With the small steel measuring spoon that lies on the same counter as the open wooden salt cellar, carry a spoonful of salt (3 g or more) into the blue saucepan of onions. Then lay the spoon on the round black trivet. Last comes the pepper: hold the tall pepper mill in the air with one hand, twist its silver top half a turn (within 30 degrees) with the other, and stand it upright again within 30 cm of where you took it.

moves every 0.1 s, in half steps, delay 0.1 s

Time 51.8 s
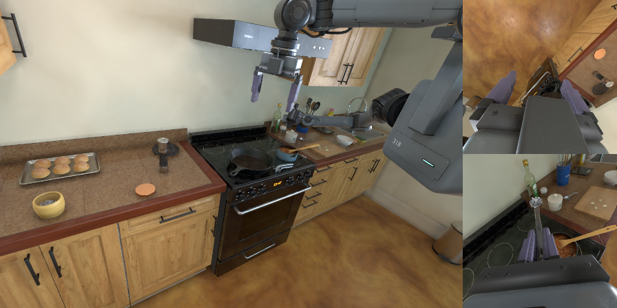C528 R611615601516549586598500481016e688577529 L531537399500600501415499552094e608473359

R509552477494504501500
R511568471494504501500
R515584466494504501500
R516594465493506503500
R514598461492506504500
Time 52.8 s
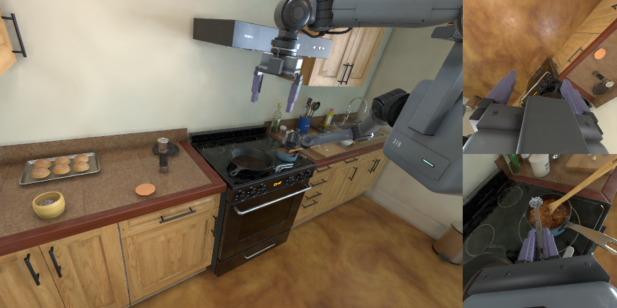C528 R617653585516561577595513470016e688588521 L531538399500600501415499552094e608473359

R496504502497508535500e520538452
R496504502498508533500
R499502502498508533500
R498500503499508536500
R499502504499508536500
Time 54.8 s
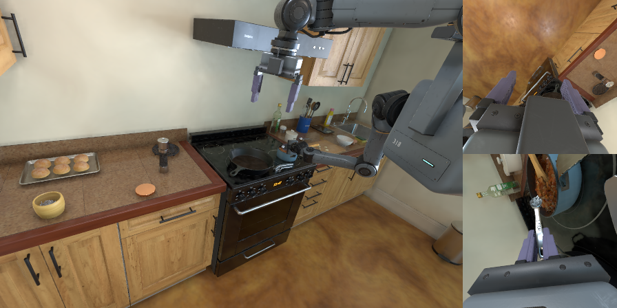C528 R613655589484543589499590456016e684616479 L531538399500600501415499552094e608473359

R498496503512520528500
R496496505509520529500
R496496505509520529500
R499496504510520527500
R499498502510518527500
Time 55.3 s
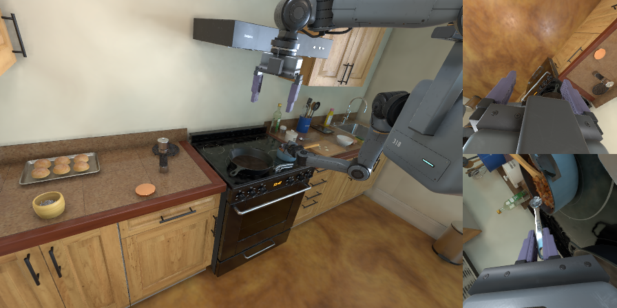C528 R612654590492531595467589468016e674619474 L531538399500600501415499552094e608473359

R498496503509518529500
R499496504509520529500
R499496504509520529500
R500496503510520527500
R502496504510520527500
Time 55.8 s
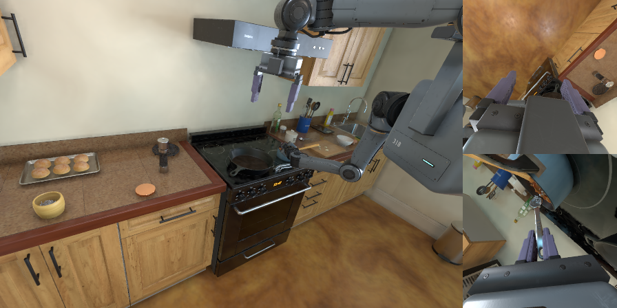C528 R612653591503522598439578484016e663621471 L531538399500600501415499552094e608473359

R500496503509520529500
R503496502509520529500
R503496502508516523500
R500498503506514519500
R502498501505510514500
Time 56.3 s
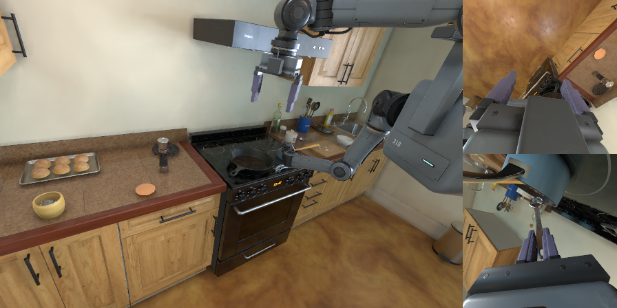C528 R613652592515516598421561502016e651620470 L531538399500600501415499552094e608473359

R500498500503506510500
R503500500501504506500
R500500500
hold
hold
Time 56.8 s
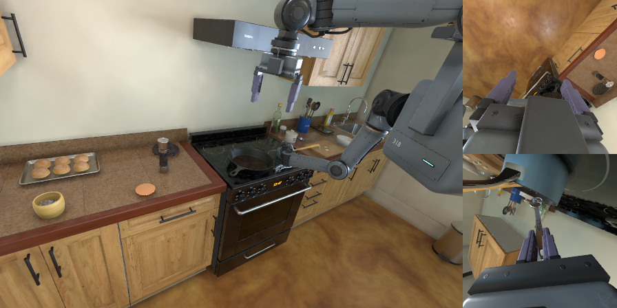C528 R613652592518515597417555507016e647619470 L531537399500600501415499552094e608473359

hold
R500496500499496494500
R500490500497490488500
R500486497496484482500
R498484496495480476500
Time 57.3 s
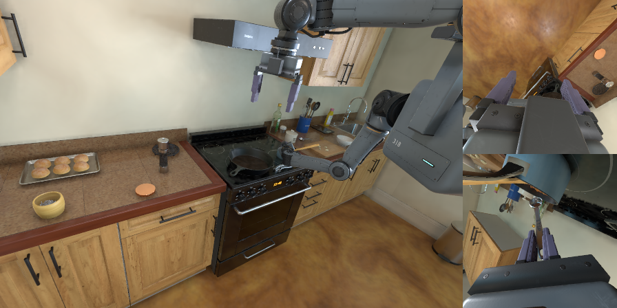C528 R613650592515516598420561502016e649620470 L531537399500600501415499552094e608473359

R501482496493478473500
R501478496493478473500
R501478496493478473500
R501480496493478473500
R501480496494476474500
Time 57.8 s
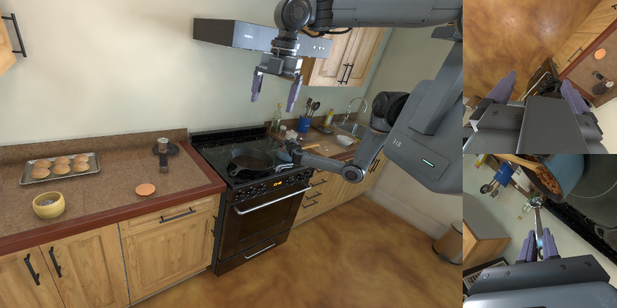C528 R613645590499521598440578483016e665621470 L531537399500600501415499552094e608473359

R497480493494476474500
R492482487497476473500
R484484481502476474500
R477488474508474476500
R469490465511474478500
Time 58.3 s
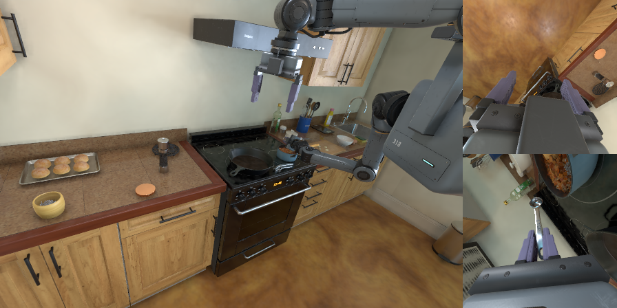C528 R611640586483525595468590471016e680618472 L531538399500600501415499552094e608473359

R462492460516474482500
R456494456519472484500
R454498452519472484500
R454498452519474484500
R452498453519474484500
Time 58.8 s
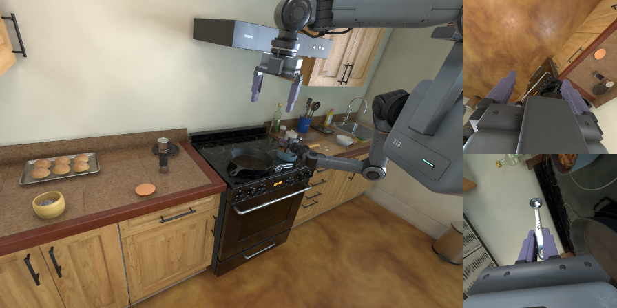C528 R599639574462515591491598480016e689616472 L531538399500600501415499552094e608473359

R454498452519474484500
R455498450519474484500
R452498450519472484500
R452498450519472484500
R455500450519474484500
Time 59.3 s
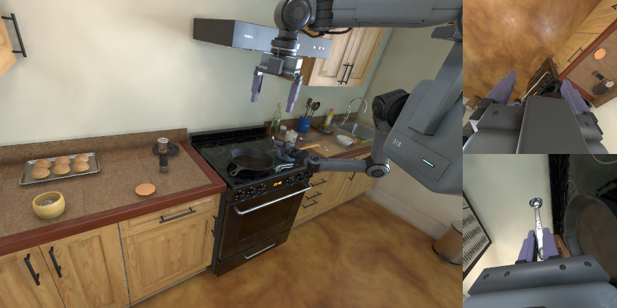C528 R586638561442507581509600498016e693614475 L531537399500600501415499552094e608473359

R455500450519474484500
R455500450519474484500
R455500450519474484500
R453502449519472484500
R455500450519472484500
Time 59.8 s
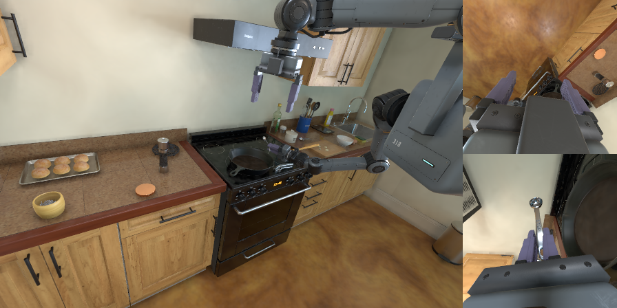C528 R574638546424504565522595520016e695611482 L531538399500600501415499552094e608473359

R456500448519474484500
R456502448519474484500
R456502448519474484500
R458502449519474484500
R457502447520472482500e488490533
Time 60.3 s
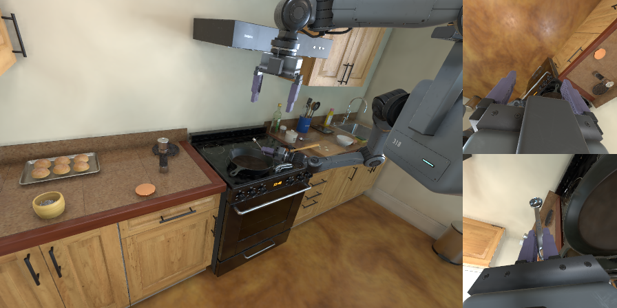C528 R561638532411506545528585544016e694608492 L531538399500600501415499552094e608473359

R457502447520472482500e484488535
R456502448517474483500
R456502448517474483500
R459504448519474484500
R459504448519474484500
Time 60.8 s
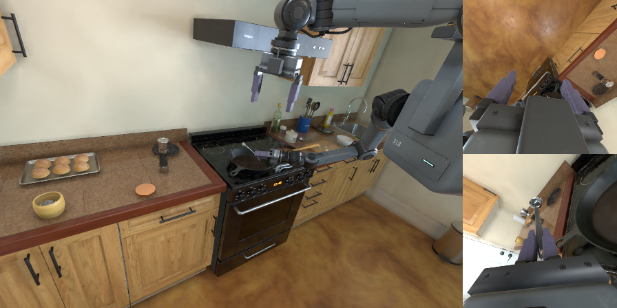C528 R551639519404514525527572563016e689605502 L531537399500600501415499552094e608473359

R459504448519474484500
R461502452516474485500
R466504455515476486500
R473502466513482489500
R483502475509488491500
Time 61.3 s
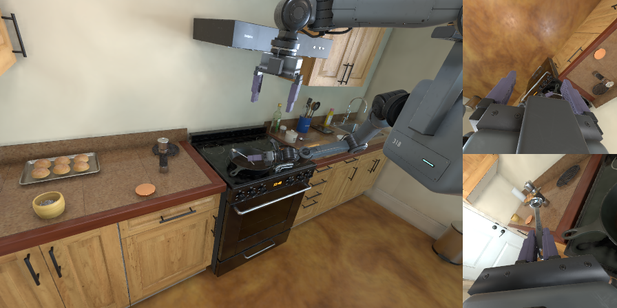C528 R539640504404526504519555581016e679601511 L531538399500600501415499552094e608473359

hold
R498500496
hold
hold
hold
B503498500
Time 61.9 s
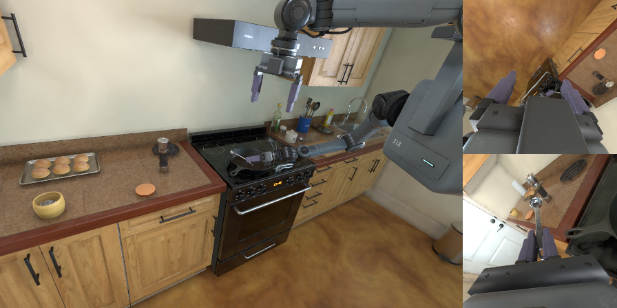C528 R537640502404529501517553583016e676600513 L531537399500600501415499552094e608473359

B509494500
R498498503 B516490500
B522486501
B528483501
B533480500
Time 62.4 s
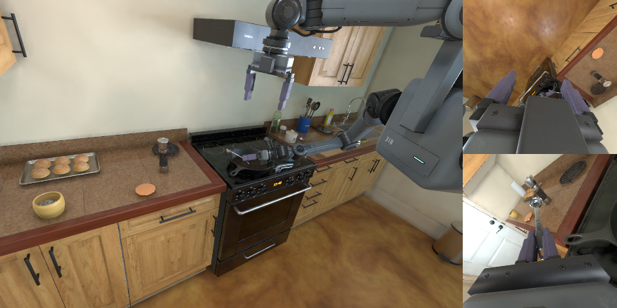C528 R531641506404529501517553583016e670600517 L525538403500600501415499552094e602473363

B538476500
B543473501
B547471501
B551469501
B554467501
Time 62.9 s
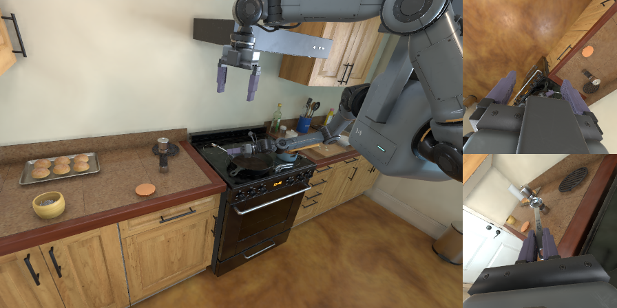C528 R509641519404529501517553583016e648600531 L503538416500600501415499552094e580473377

B556465501
B558463500
B559463500
B560463501
B560463501
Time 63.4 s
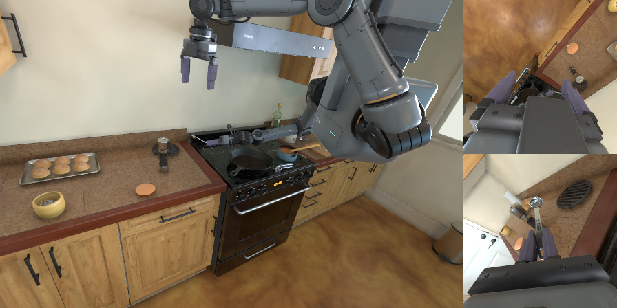C528 R478640539404529501517553583016e617600551 L472538436500600501414499552094e549473397

B559464501
B557464501
B555466501
B552468501
B548470501
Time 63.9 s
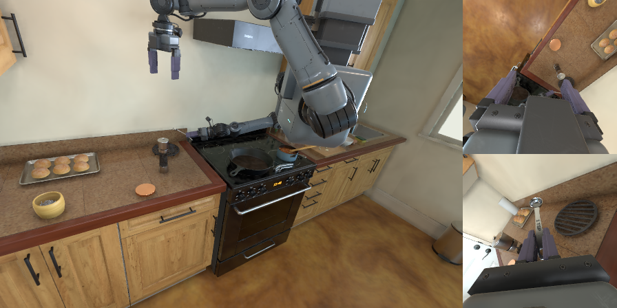C528 R445640559404529500516553583016e584600571 L440537456500600501414499551094e516473417

B545472500
B540475500
B535478501
B530481501
B524485500
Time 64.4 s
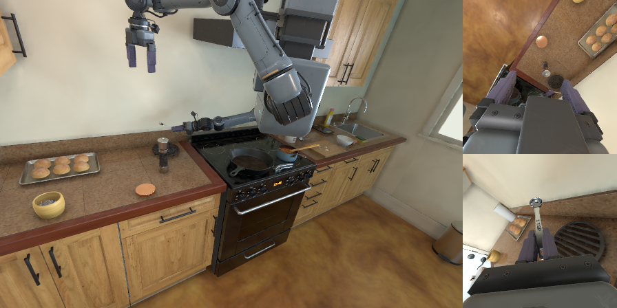C528 R421640573404529500516553583016e560600586 L416537470500600501414499551094e493473431

B518489500
B512493500
B506496500
hold
hold
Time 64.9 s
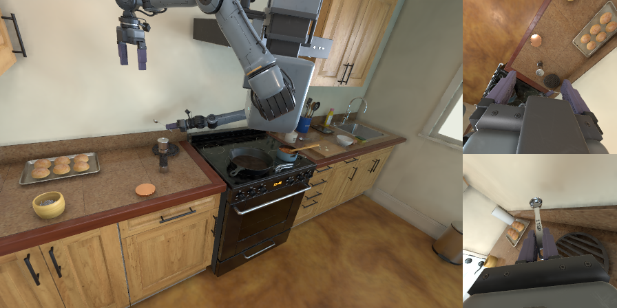C528 R412640579404529500516553583016e551600592 L407537476500600501414499551094e484473437

hold
hold
R503508500505498496500
R506520499511498491500
R507532500518496486500
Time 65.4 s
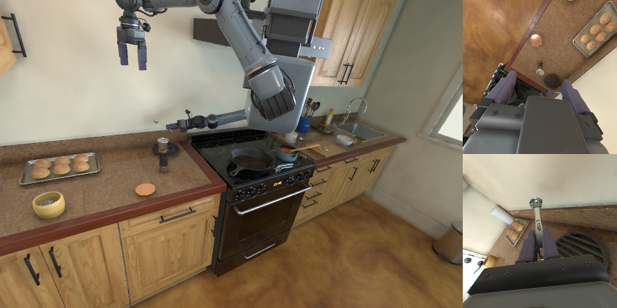C528 R412641579405530500516551584016e551600592 L407538476500600501414499551094e484473437

R508540499524494480500
R510544500528494478500
R508546499528494478500
R510546497528494478500
R510544497528494478500
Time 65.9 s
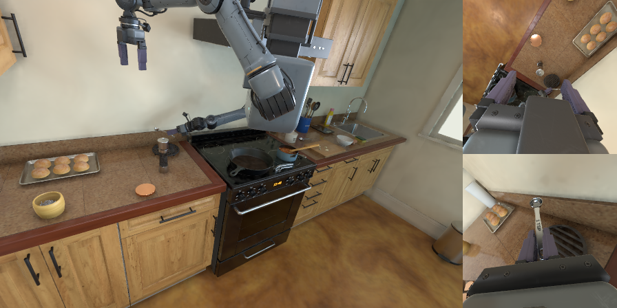C528 R415652578411546504519528594016e547598595 L407538476500600501414499551094e484473437

R508546496527494480500
R506550495524494480500
R505554496518496486500
R501554498510498493500
R501552498
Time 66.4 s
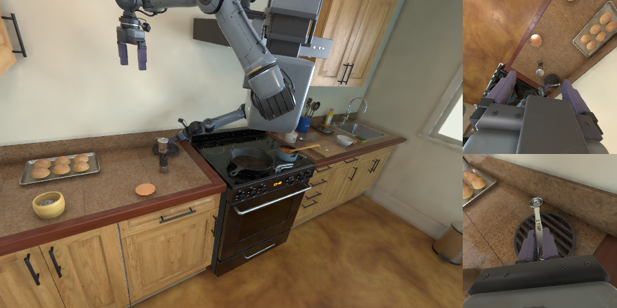C528 R416664577420558511516503599016e542600593 L407537476500600501414499551094e484473437

R501544498
R502532501e497516480
R500522500500500500522
R501514498
R500504500
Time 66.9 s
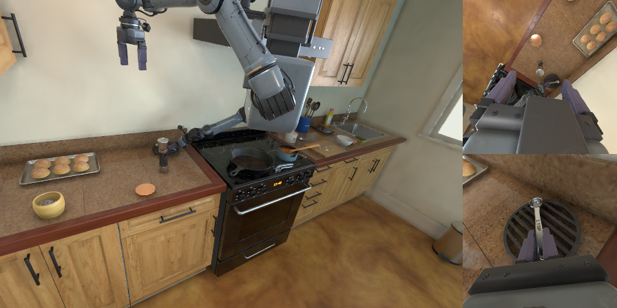C528 R417677577421560513516500599016e540604588 L407538476500600501414499551094e484473437

hold
hold
hold
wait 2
R506480499
R514460498
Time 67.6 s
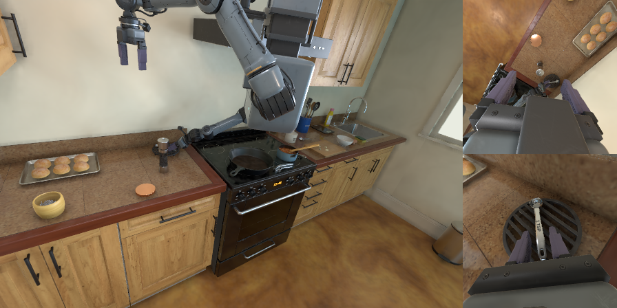C528 R417677577421560513516500599038e539605588 L407538476500600501414499551094e484473437

R521444491499496502500
R524438480496490505540
R523452468497482510540
R518474454497474515540
R516488445494468515540
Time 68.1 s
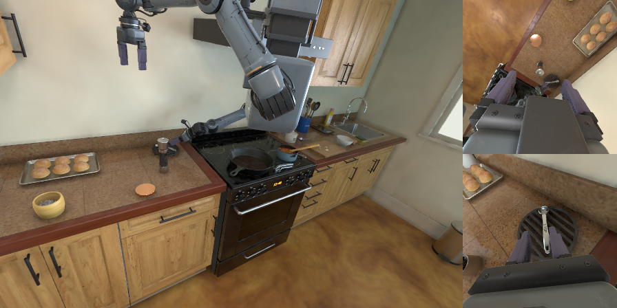C528 R422664573418557506508502600038e546597596 L407537476500600501414499551094e484473437

R514494446493466517540
R514500446494468518532
R516502447495468516500
R514498446495468516500
R515496449494468518500
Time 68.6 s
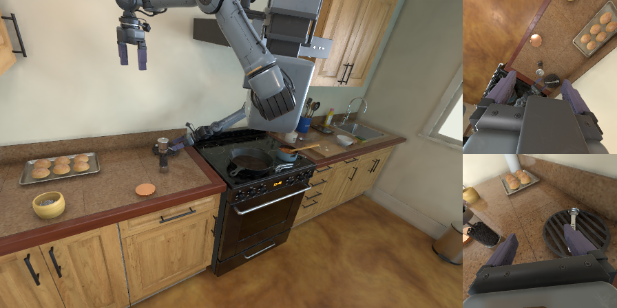C528 R427662558413543477477506597094e548594599 L407538476500600501414499551094e484473437

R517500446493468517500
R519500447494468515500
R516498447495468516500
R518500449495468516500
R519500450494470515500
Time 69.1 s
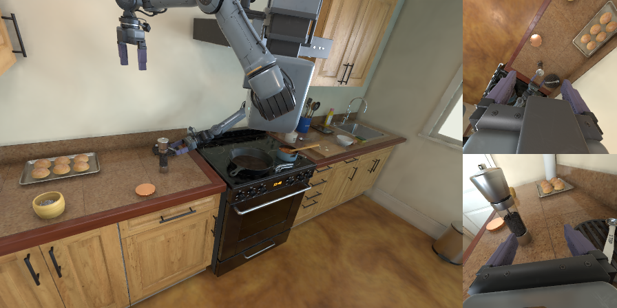C528 R431662543418527449448504585094e545595599 L407538476500600501414499551094e484473437

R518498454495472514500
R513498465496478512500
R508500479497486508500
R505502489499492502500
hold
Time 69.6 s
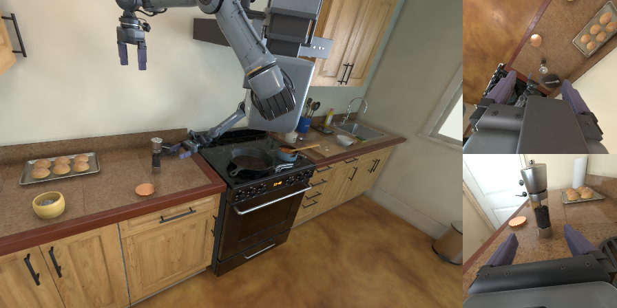C528 R435661533429516431430500572094e540596598 L407537476500600501414499551094e484473437

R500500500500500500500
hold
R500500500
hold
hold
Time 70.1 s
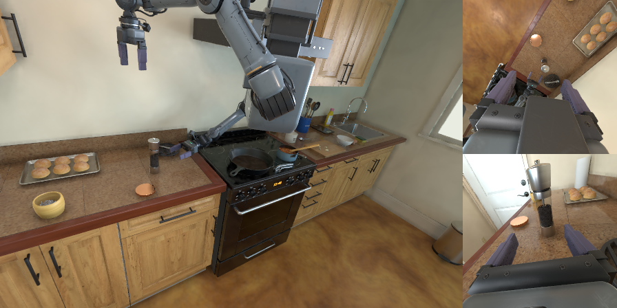C528 R435661532430515430429500571094e539596598 L407538476500600501414499551094e484473437

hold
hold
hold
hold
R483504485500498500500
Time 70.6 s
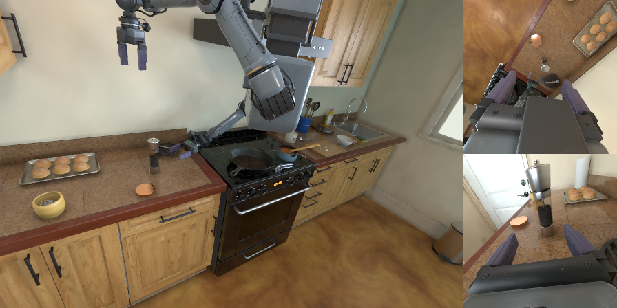C528 R435661532430516430429500571094e539596598 L407538476500600501414499551094e484473437

R466508473
R447508461
R440512457500498500500
R437514454502496501500e446532456
R435512453
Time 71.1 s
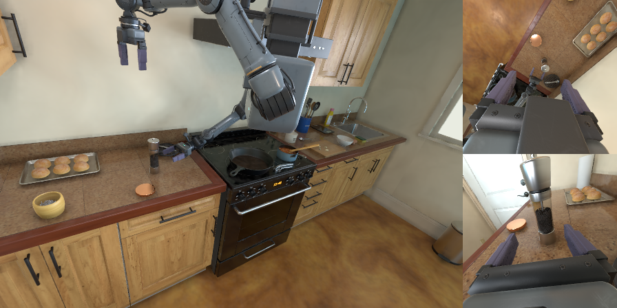C528 R425664524431515429428500570094e530602591 L407538476500600501414499551094e484473437

R438512453501498498500
R443512456
R453510466500498500500
R468508472
R476504478
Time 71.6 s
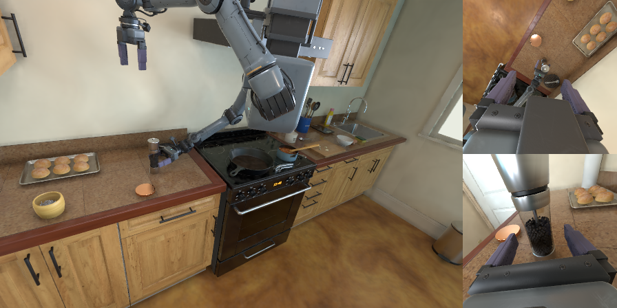C528 R409667512433515427427500568094e516607579 L407537476500600501414499551094e484473437

R482502480
hold
R497502498
hold
R500500500500500500460
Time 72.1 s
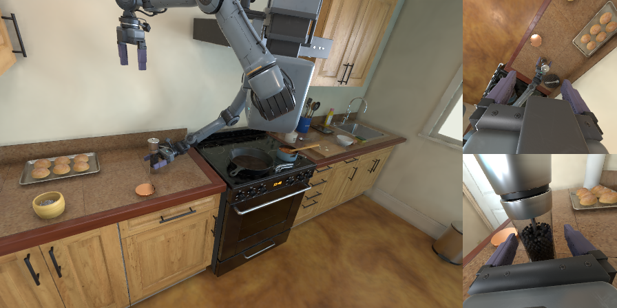C528 R405668508433515427426500568094e511608576 L407538476500600501414499551094e484473437

R500498500500500500460
R500500500500500500460
R500500500
R500500500500500500460
R500500500500500500460
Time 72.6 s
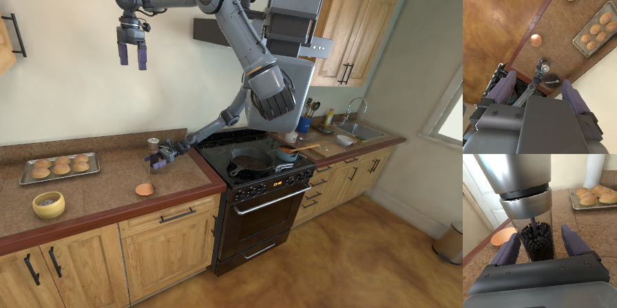C528 R405668508433515427426500568083e511608576 L407538476500600501414499551094e484473437

R500500500500500500460
R500500500500500500460
R500500500500500500460
R500500500500500500490
R500500500500500500490
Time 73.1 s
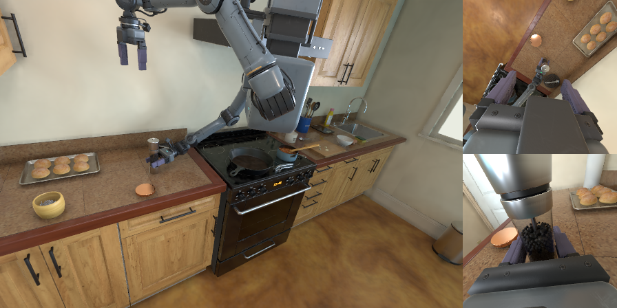C528 R405668508433515427426500568053e511608576 L407537476500600501414499551094e484473437

R500500500500500500490
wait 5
L502506501501492498490
L505514504501484498500
L507522507502476497500
L509526509504470495500
L509530509504468495500
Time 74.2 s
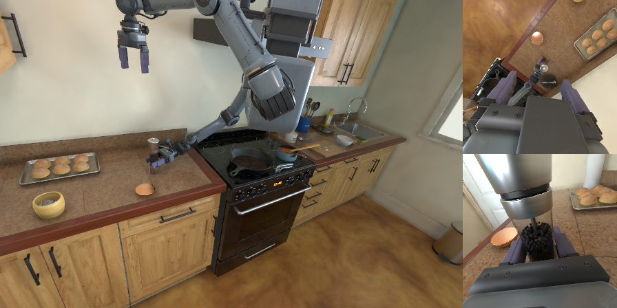C528 R405668508433515427426500568053e511608576 L408541477502600502408500538085e483474436

L510532510502466494500
L510532510502464494500
L510532510504464495500
L510532510504464495500
L509532511504464495500
